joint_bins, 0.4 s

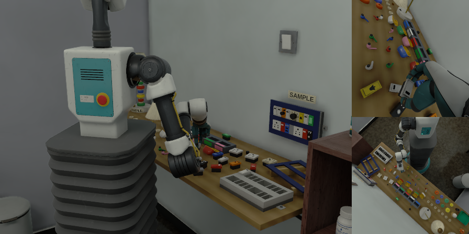R joints -14 20 134 15 -82 11, 353 -271 99, 0 0 -100, 100 6 0, 43, tips 15 16 124, 24 74 125, 6 73 125, -10 43 56, -22 42 51. Torso joints 437. Base. Camera -1256 -583 682, 93 24 -27, 25 -97 -1

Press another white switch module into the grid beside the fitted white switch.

128 128 128 128 128 128 74 128 128 128 128 128 128 128 128 128 128 128 128 128 128 128 128 97 98 128
